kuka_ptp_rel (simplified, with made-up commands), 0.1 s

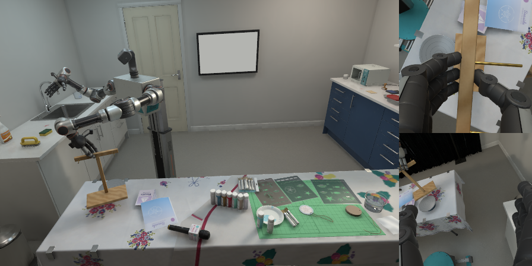R joints -1 64 47 102 -71 86 -109, 454 -491 614, 68 59 -44, 55 -80 -21, 126, tips 0 -75 145, 23 74 147, 0 74 147, -23 74 147. L joints 95 24 -104 46 -82 111 81, 631 285 390, -38 22 -90, 49 87 1, 12, tips 0 17 145, 23 -13 147, 0 -13 146, -23 -13 147. Torso joints 824. Base. Camera 1142 1556 1081, -68 -59 -44, -63 77 -5

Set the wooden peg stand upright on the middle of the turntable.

R: PTP_REL {A1 -0.06, A2 -0.11, A3 -0.05, A4 0.03, A5 -0.08, A6 -0.04, A7 -0.09}
L: PTP_REL {A1 -0.76, A2 0.16, A3 1.22, A4 0.80, A5 1.09, A6 0.02, A7 5.40}
L: GRIP(0.2)
SET_torso({t1 1.1})
